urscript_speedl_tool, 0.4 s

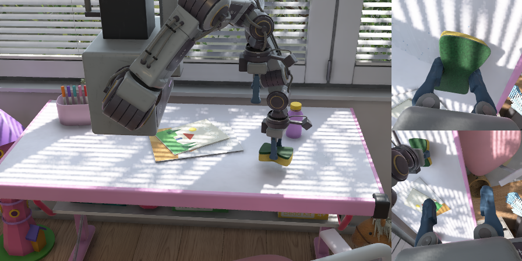R 144 550 1193, 0 100 0, -11 0 -99, 72. L 227 803 1313, 1 100 0, -40 0 -92, 37. Base. Camera 863, -1 48 87, 100 2 0

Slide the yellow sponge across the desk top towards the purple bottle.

speedl(in_tool([0.000, 0.000, 0.000, 0.00, 0.00, 0.00]), a=5) # right
rq_move(0) # right
speedl(in_tool([-0.092, 0.032, 0.075, 0.00, 0.00, 0.00]), a=5) # left
rq_move(131) # left
set_base([0.000, 0.000, 0.000])
